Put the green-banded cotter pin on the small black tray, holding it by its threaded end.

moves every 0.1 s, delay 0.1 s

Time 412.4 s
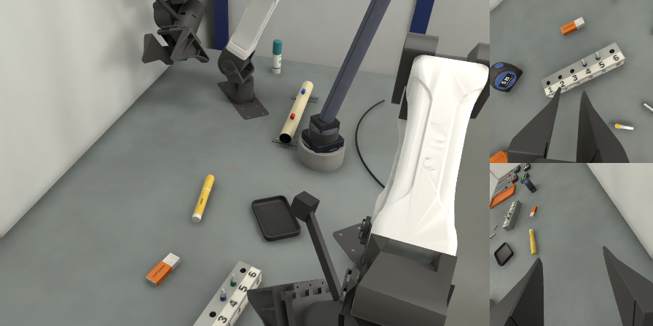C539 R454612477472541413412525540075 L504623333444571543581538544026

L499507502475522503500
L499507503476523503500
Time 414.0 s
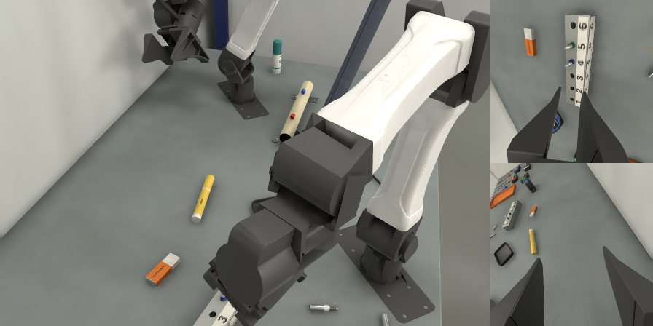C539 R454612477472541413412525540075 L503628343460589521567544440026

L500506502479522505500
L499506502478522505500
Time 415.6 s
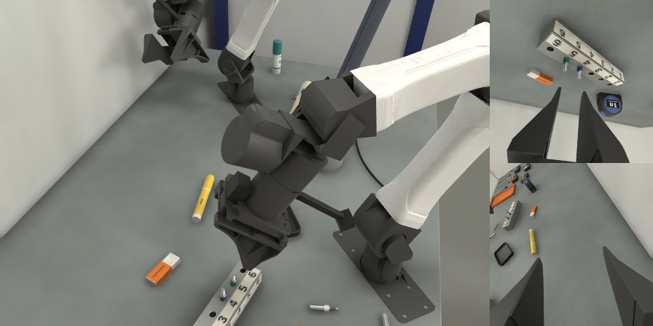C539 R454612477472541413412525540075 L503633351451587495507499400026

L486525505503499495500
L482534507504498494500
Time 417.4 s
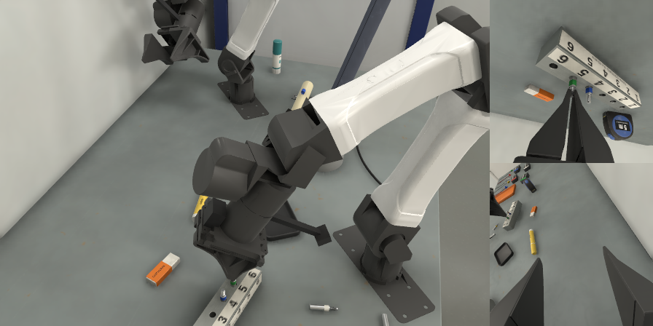C539 R454612477472541413412525540075 L498643353456590499507503400005

L513471519500499498500
L520473532501501497500
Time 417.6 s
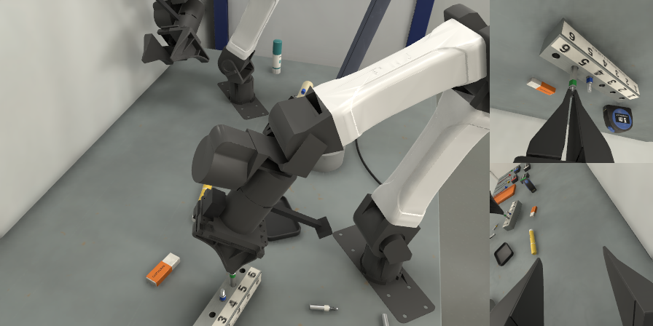C539 R454612477472541413412525540075 L497638354455589499507502400005

L531483545501505495500
L540496554500507494500
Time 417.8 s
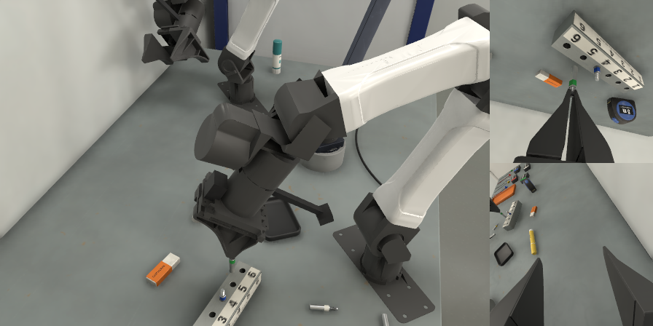C539 R454612477472541413412525540075 L498634359453589500504502400005

L544505558500509493500
L543510559499508494500
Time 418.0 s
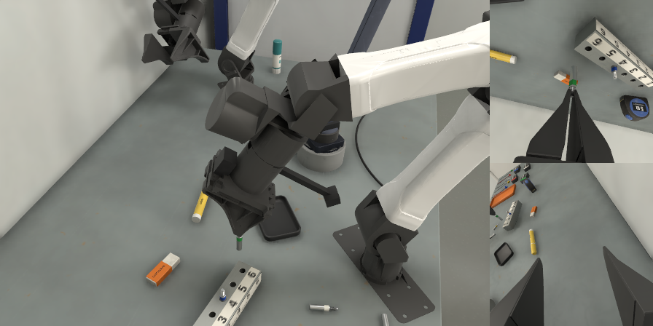C539 R454612477472541413412525540075 L503632368454589504496502400005

L534510558500507498500
L524510557501505502500
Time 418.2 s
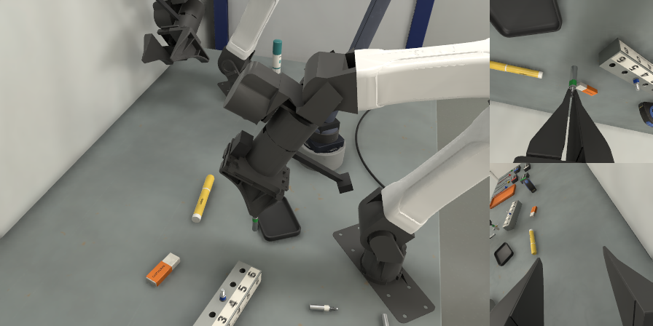C539 R454612477472541413412525540075 L509634378457590508487502401005

L516515546501501503500
L508519533
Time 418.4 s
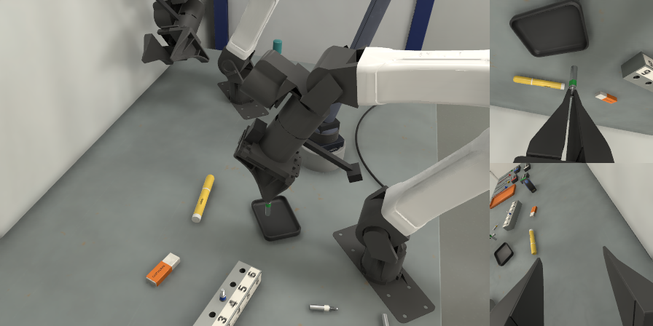C539 R454612477472541413412525540075 L515635387459590511479503402005

L500516519
L496509510
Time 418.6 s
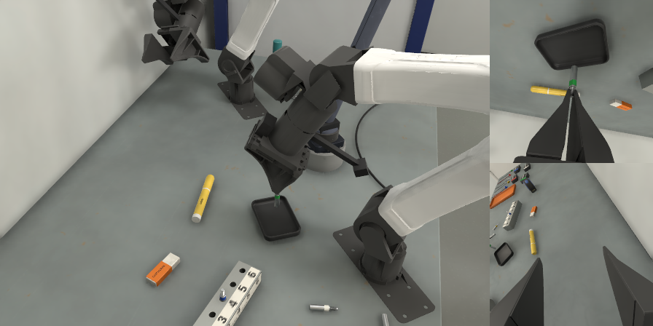C539 R454612477472541413412525540075 L517639392459590511478502402005

hold
hold
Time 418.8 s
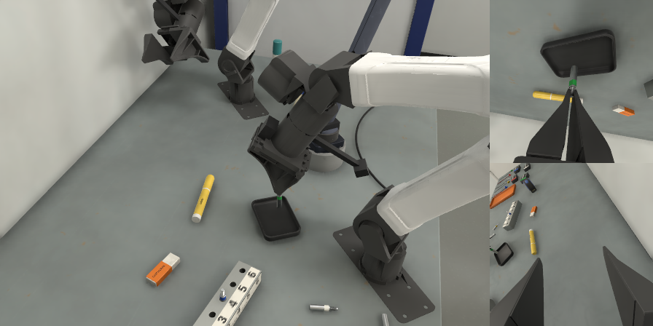C539 R454612477472541413412525540075 L517640393458590510481502402005

L496508501500498503500
L498516501499499502500
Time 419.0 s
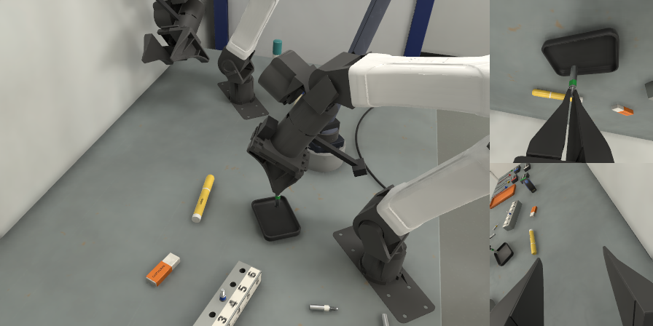C539 R454612477472541413412525540075 L517640393457590510482503402005

L499519501
L497516502499499502500
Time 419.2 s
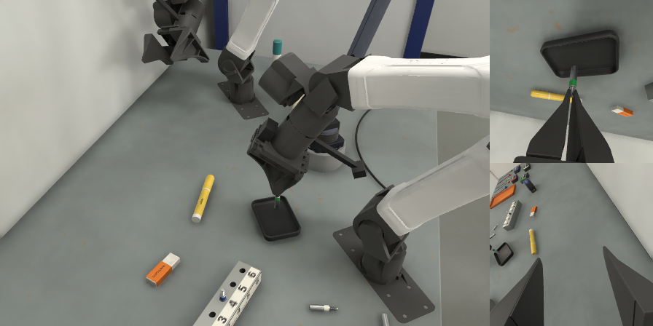C539 R454612477472541413412525540075 L517643393457590509482501402005

L495511503500499503500
L494507503
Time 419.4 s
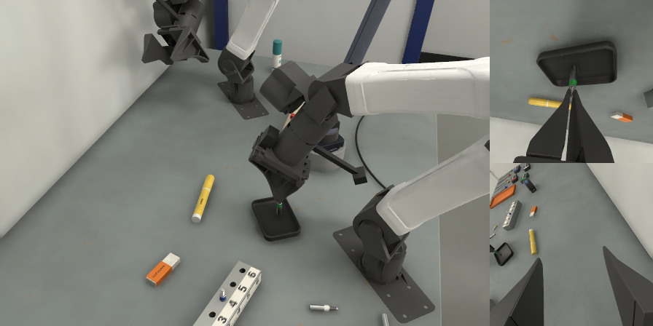C539 R454612477472541413412525540075 L518646393458590508481500402005

hold
hold
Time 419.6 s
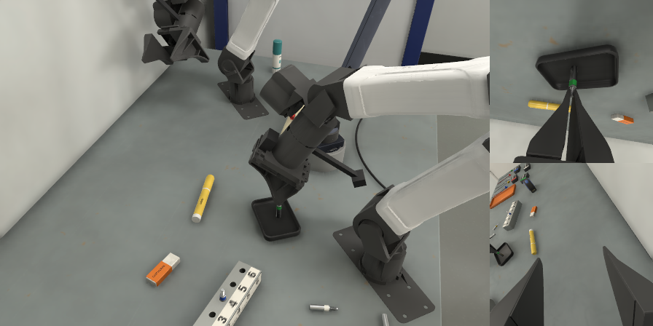C539 R454612477472541413412525540075 L517647393457590508481500402005

hold
hold
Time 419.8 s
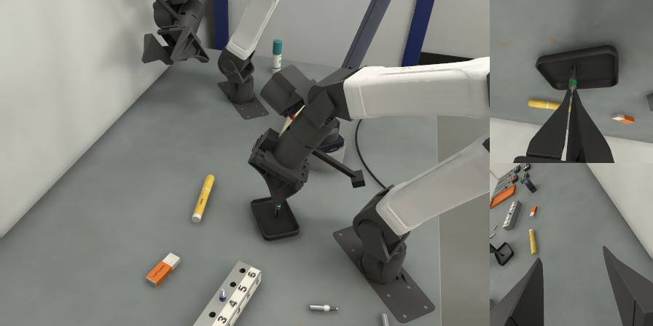C539 R454612477472541413412525540075 L517647393456590508481500402005

hold
L499501500500499501530
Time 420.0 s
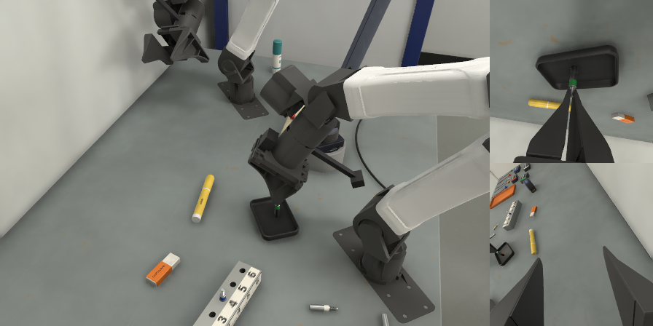C539 R454612477472541413412525540075 L517647393456589508481500402005

L500500499500500500500
hold
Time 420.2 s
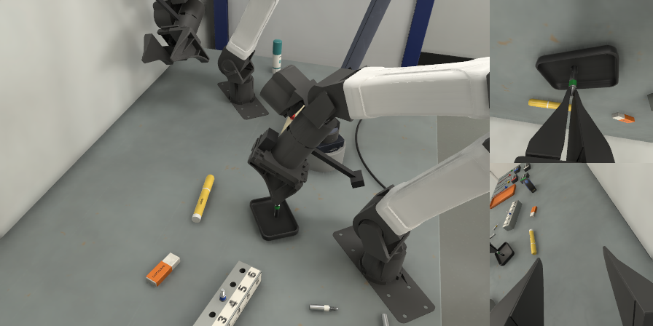C539 R454612477472541413412525540075 L517647393456589508481500402026

hold
hold
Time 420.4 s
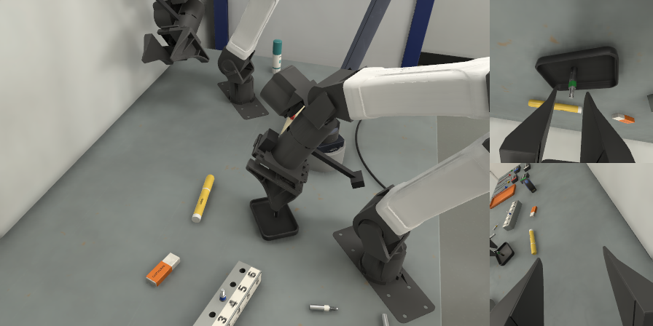C539 R454612477472541413412525540075 L517647393456589508482500402035

hold
L504488498499499499500
L509476496
L516463493499498499500
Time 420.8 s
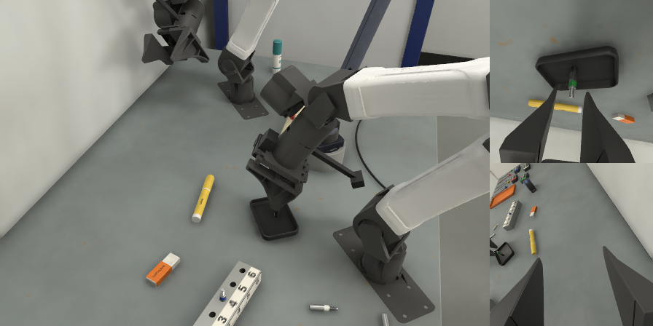C539 R454612477472541413412525540075 L517645393456589509481500402035

L524458490
L528461487
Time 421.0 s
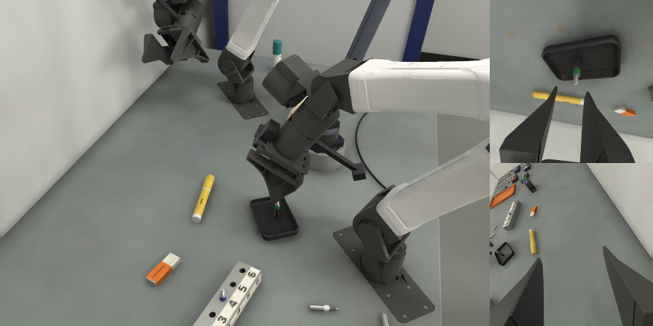C539 R454612477472541413412525540075 L518637394453587511481502402035

L528469486
L524481486
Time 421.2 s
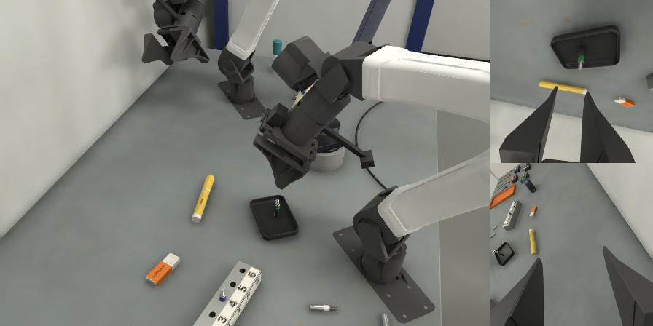C539 R454612477472541413412525540075 L520632394453587512480503402035

hold
hold
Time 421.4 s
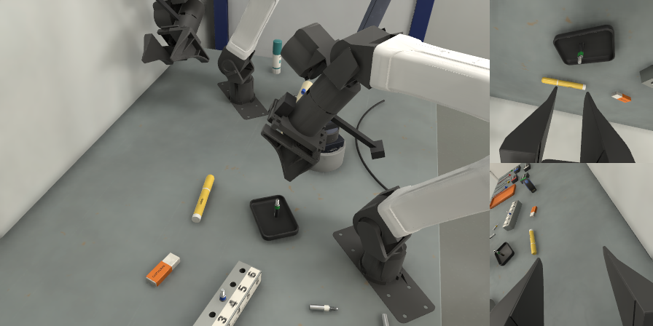C539 R454612477472541413412525540075 L523629393454588511481502402035

hold
hold
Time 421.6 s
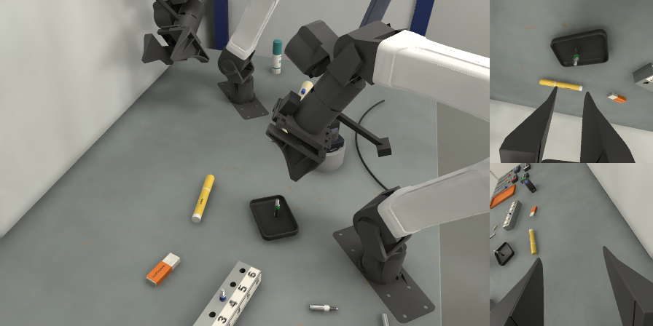C539 R454612477472541413412525540075 L524628391456589509482500402035

hold
hold
